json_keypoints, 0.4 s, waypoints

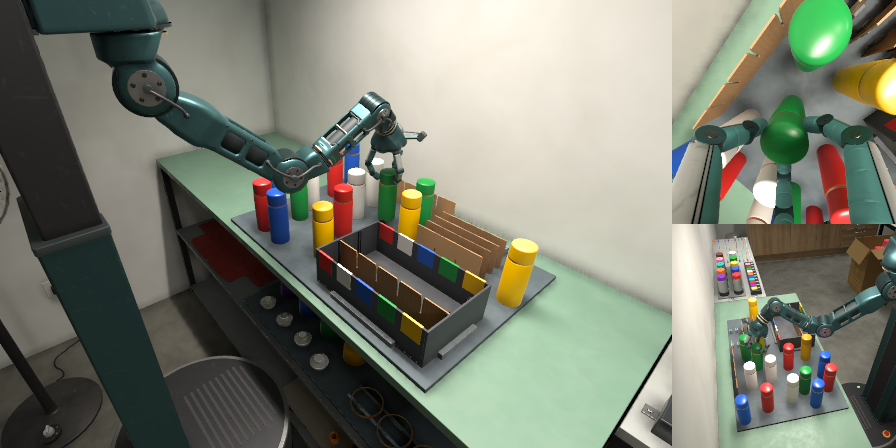R 664 -101 172, 16 4 -99, -96 -22 -17, 48, tips 0 -30 152, 29 17 152, -28 16 152. Base. Camera -131 -784 632, 56 65 -52, 76 -65 0
{"arm": {"points": [644.2, -105.6, 289.9, 696.2, -93.4, 177.2, 631.2, -108.5, 166.0], "thumb": [0.0, -30.5, 151.9], "index": [28.9, 16.7, 152.2], "middle": [-28.2, 16.3, 152.0]}, "base": [0.0, 0.0, 0.000]}

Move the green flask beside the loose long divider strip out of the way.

{"arm": {"points": [648.6, -103.4, 280.2, 690.5, -94.2, 165.0, 639.4, -106.4, 157.7], "thumb": [0.0, -16.2, 146.6], "index": [10.8, 6.2, 144.7], "middle": [-11.3, 6.9, 145.5]}}
